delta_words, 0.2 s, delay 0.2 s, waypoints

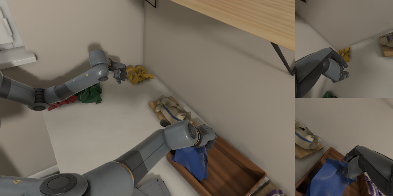R 214 611 469, 16 98 12, 80 -20 57, 0, tips 17 42 121, 24 57 124, 6 58 124, -13 53 121. L -123 615 888, 7 99 12, -49 14 -86, 10, tips 17 -33 124, 25 -60 125, 6 -60 125, -14 -61 121. Camera 740, 2 64 77, 100 -3 0

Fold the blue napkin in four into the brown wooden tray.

R right 18 down 19 away 12 tipaway 2 tipright 2t501511495i499490496m500496498r500500500 L away 1 open 1t500500500i500499500m500500500r500500500
